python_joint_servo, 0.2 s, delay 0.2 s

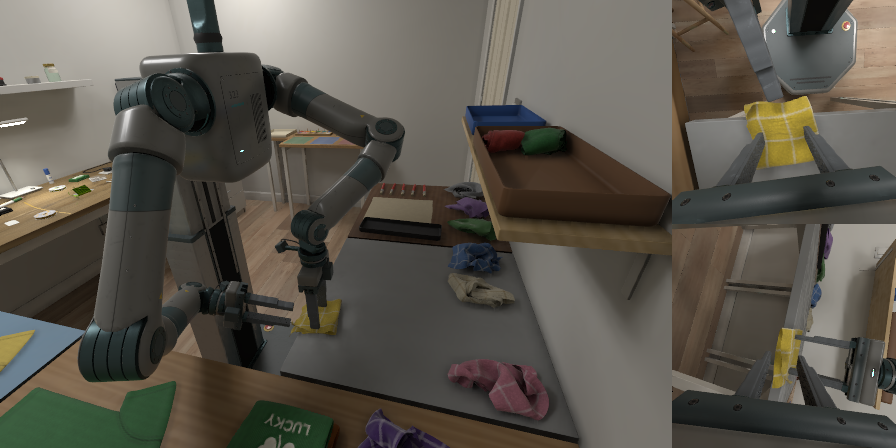R joints 15 43 -121 113 -80 -94 -157, 249 -179 764, 93 25 -26, 25 7 97, 47. L joints 72 -12 -119 99 -113 68 -55, 335 -166 775, 0 -1 -100, -9 100 -1, 72. Torso joints 793. Camera 591 -769 1377, -27 85 -46, 96 28 -5
right.servo_j([0.262, 0.759, -2.119, 1.981, -1.398, -1.634, -2.739])
right.gripper.move(0.047)
left.servo_j([1.265, -0.213, -2.084, 1.722, -1.966, 1.193, -0.967])
left.gripper.move(0.072)
torso.move(0.793)

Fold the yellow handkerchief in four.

left.servo_j([1.260, -0.222, -2.091, 1.720, -1.963, 1.196, -0.975])
